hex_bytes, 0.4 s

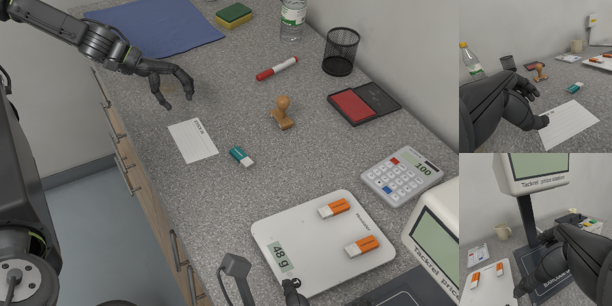R 119 530 244, 30 63 72, 94 -7 -33, 81, tips 13 -10 103, 18 89 104, 3 90 105, -11 90 102, -24 88 86. L -114 648 750, 40 81 -43, -90 26 -36, 36, tips 13 -15 104, 18 -64 105, 3 -63 105, -10 -64 102, -23 -66 92. Camera 725, 0 74 68, 100 0 0

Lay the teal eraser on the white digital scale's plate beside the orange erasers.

8027FB7FF800800800000800800800800800800800800800800800800800800800995619A039F964A76F8E1800800800800800800800800800800800800800800800
